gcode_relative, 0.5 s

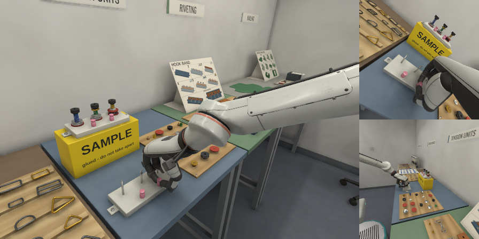R 601 -35 10, 3 -4 -100, 96 -29 4, 0, tips 24 51 153, 26 80 155, 9 64 89, -15 61 79, -31 60 72. Camera 369 363 441, 37 -83 -42, -90 -43 5

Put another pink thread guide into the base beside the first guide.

G91 G1 X0.7 Y-0.1 Z4.7 A0.0 B0.0 C0.0 S0.0
M100 (thumb) -0.8 -9.5 4.5
M100 (index) -2.0 9.5 5.2
M100 (middle) 0.0 -0.1 0.2
M100 (ring) 0.2 -0.3 1.3
M100 (little) 0.4 0.0 1.1
